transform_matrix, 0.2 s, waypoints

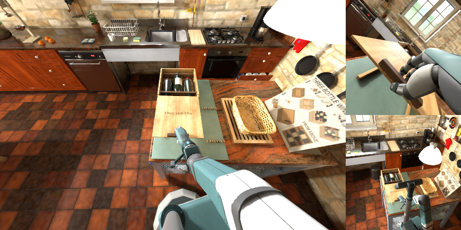R 59 496 1053, 2 40 -91, 1 91 40, 12, tips 23 36 124, 23 65 125, 3 60 124. Base. Head 75 55. Camera -41 243 1641, 15 55 -82, 97 -26 0
matrix: -1.000 0.009 0.022 0.059 0.017 0.914 0.405 0.496 -0.016 0.405 -0.914 1.053; gripper: 0.012; thumb: 0.023 0.036 0.124; index: 0.023 0.065 0.125; middle: 0.003 0.060 0.124
base: 0.000 0.000 0.000
head: 1.307 0.961

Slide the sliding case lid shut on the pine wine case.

matrix: -1.000 0.008 0.024 0.062 0.017 0.911 0.411 0.504 -0.019 0.412 -0.911 1.054; gripper: 0.000; thumb: 0.020 0.060 0.113; index: 0.021 0.050 0.120; middle: 0.004 0.048 0.117
head: 1.304 0.960
